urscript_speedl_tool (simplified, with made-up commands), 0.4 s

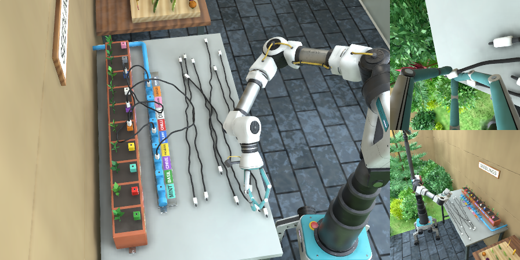R 219 1436 786, 11 70 -71, 51 57 64, 9, tips 0 -13 198, -6 8 193, -10 5 197. Base. Camera 2294, 0 78 62, 100 0 0

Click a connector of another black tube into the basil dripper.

speedl(in_tool([-0.012, -0.129, -0.114, -0.12, 0.31, -0.56]), a=5)
rq_move(192)
set_thumb([0.000, -0.003, 0.000])
set_index([0.000, 0.000, 0.000])
set_middle([0.003, 0.003, 0.000])
set_base([0.000, 0.000, 0.000])
